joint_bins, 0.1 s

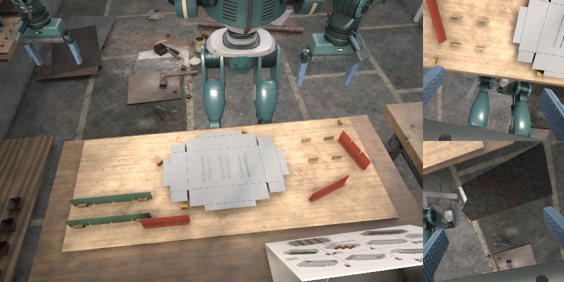R joints 134 10 108 81 41 77 102, 344 -590 286, 0 0 -100, 0 -100 0, 110. L joints 120 29 -102 79 -65 98 -132, 504 154 322, 0 0 -100, 0 -100 0, 110. Torso joints 365. Base. Camera 1081 -127 833, -61 -1 -80, 1 100 -2

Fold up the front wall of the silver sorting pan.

128 128 128 128 128 128 128 255 128 128 128 127 128 128 128 255 128 137 116 130
